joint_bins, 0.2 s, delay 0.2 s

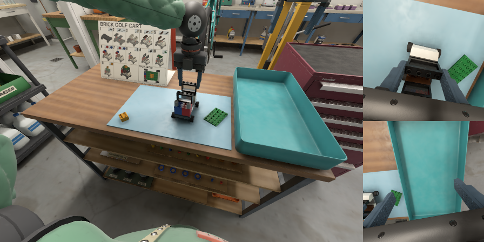R joints 120 52 -96 100 -69 104 -130, 736 -305 297, 0 0 -100, 0 -100 0, 110. L joints 124 32 -113 118 114 -74 66, 631 31 125, 0 0 -100, -18 -98 0, 63. Torso joints 506. Camera 142 7 416, 69 8 -72, 11 -99 0

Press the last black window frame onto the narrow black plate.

128 128 128 128 128 128 128 255 126 128 127 128 126 129 129 123 128
